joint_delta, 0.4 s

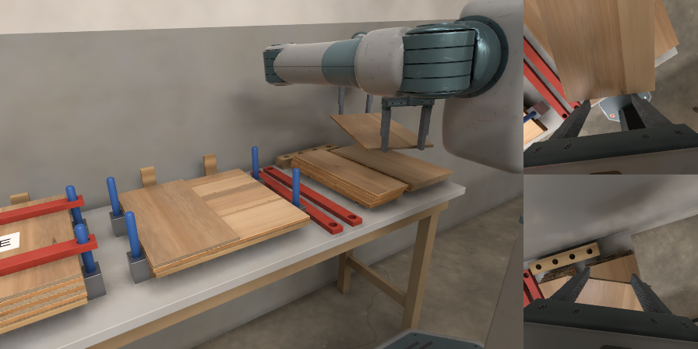R joints 88 30 -87 80 -95 91 -107, 713 -196 189, 4 -2 -100, -40 -92 0, 96. L joints 85 8 -88 132 -90 94 101, 332 -30 186, -4 2 -100, -40 -92 0, 96. Torso joints 681. Base. Camera -330 789 524, 81 -44 -39, -49 -87 -2

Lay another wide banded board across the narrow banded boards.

R499490502498520512504499 L505507502507478501503500 B501518517
